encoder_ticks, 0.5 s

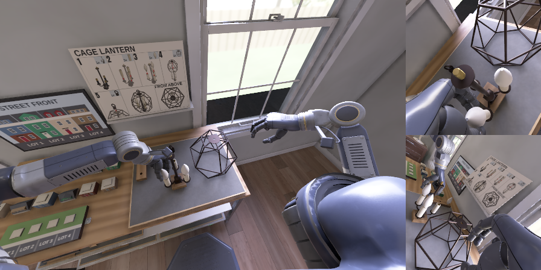R joints 97 57 -60 105 107 -87 -47, 383 -333 313, 22 27 -94, 60 72 35, 36, tips 15 21 124, 23 72 125, 6 72 125, -10 40 66, -21 39 59. L joints 36 85 -100 105 74 -66 51, 410 63 173, -37 2 -93, -85 40 34, 32, tips 15 -23 125, 24 -70 125, 6 -69 125, -9 -40 60, -21 -40 55. Torso joints 647. Base. Camera 109 -23 707, 65 -19 -74, -28 -96 0
3149,2700,1368,3241,3270,1058,1513,36,15,21,124,23,72,125,6,72,125,-10,40,66,-21,39,59,2463,3011,913,3246,2888,1301,2626,32,15,-23,125,24,-70,125,6,-69,125,-9,-40,60,-21,-40,55,647,0,0,2048

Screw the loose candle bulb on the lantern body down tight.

3149,2701,1369,3241,3272,1058,1515,35,16,21,124,23,72,125,6,72,125,-10,40,66,-22,40,59,2462,3016,911,3251,2884,1300,2658,40,15,-19,125,24,-74,125,6,-74,125,-9,-40,63,-21,-39,58,646,0,0,2048
